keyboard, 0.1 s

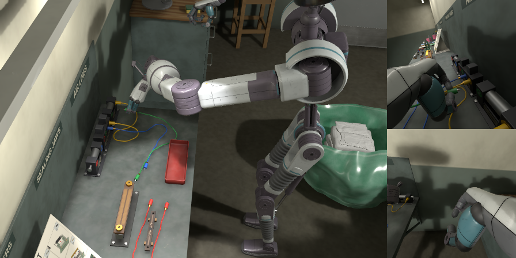R 89 1133 1991, -16 90 -41, -92 0 38, 11, tips 24 36 134, 26 81 135, 9 54 93. L -233 1365 1563, -39 91 -14, 10 19 98, 0, tips 25 -44 133, 27 -71 135, 9 -55 79. Base. Camera 1464, 4 68 73, 100 -5 0

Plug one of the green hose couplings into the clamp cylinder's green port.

L> a9 f8 w1 k1 q1
